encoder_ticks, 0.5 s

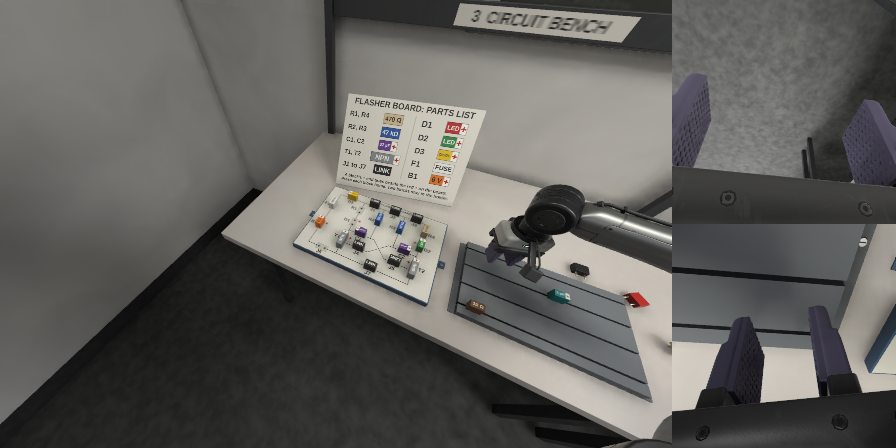R joints 76 101 -84 122 88 -82 57, 311 -522 71, 0 0 -100, 59 81 0, 34. L joints 116 62 -100 86 101 -103 64, 526 452 264, 0 0 -100, 64 -77 0, 94. Torso joints 236. Base. Head -25 52. Camera 228 -32 559, 56 -26 -79, -42 -91 0
2913,3202,1097,3438,3053,1112,2699,34,3363,2756,908,3025,3195,874,2772,94,236,0,0,2048,1764,2638

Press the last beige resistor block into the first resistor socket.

2940,3445,1018,3415,3072,1162,2370,34,3361,2757,907,3028,3194,877,2773,94,238,0,0,2048,1764,2638
